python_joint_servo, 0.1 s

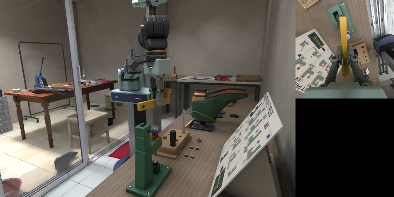R joints -39 103 249 249 0 -103 -119, 780 581 276, 0 0 -100, -38 -93 0, 12. Torso joints 597. Base. Camera 1337 843 420, -86 -46 -22, -46 89 -3
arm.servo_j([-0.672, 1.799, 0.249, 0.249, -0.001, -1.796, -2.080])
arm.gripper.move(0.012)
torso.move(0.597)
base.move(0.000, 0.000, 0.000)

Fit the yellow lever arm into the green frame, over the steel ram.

arm.servo_j([-0.659, 1.788, 0.248, 0.248, 0.000, -1.784, -2.294])
arm.gripper.move(0.000)
